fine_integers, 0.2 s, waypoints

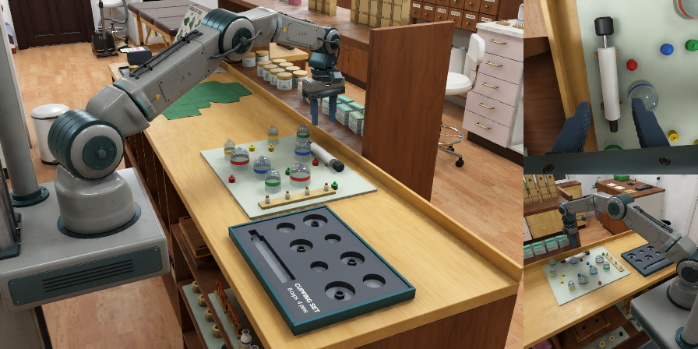R 712 260 137, 3 0 -100, -100 0 -3, 44. Base. Camera 34 -975 649, 33 84 -44, 93 -38 -2
71219,26031,13719,-22046,22046,-378,4401,0,0,0

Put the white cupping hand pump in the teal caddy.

71276,26095,11913,-21983,22047,-400,4401,-2,0,2
